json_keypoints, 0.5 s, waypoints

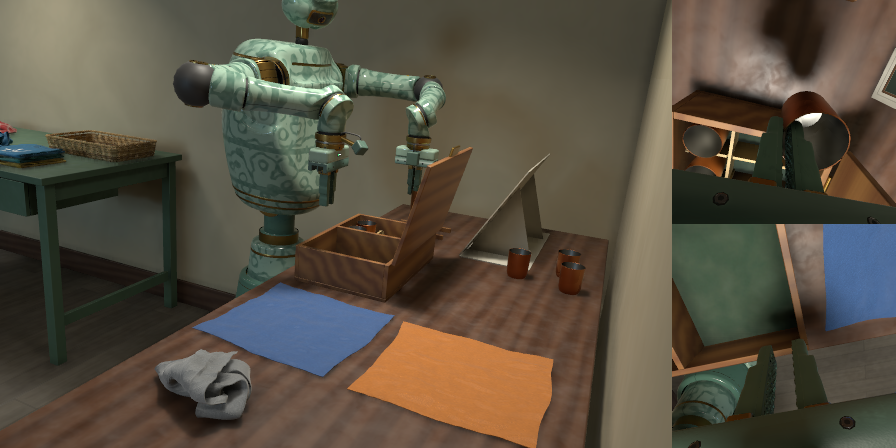R 327 -380 204, -1 2 -100, -4 -100 -1, 16. L 422 5 170, 0 0 -100, 100 -2 0, 5. Base. Camera 846 -1551 516, -37 89 -28, 91 40 7
{"right": {"points": [328.1, -381.3, 323.7, 328.1, -361.6, 204.0, 326.7, -397.4, 203.5]}, "left": {"points": [422.3, 5.0, 289.8, 434.4, 4.6, 169.8, 409.5, 5.2, 169.9]}, "base": [0.0, 0.0, 0.000]}

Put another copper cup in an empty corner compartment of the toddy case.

{"right": {"points": [328.0, -381.6, 323.7, 328.0, -361.8, 204.0, 326.6, -397.5, 203.4]}, "left": {"points": [442.2, -87.3, 283.9, 454.5, -88.5, 163.8, 429.6, -87.9, 163.9]}}
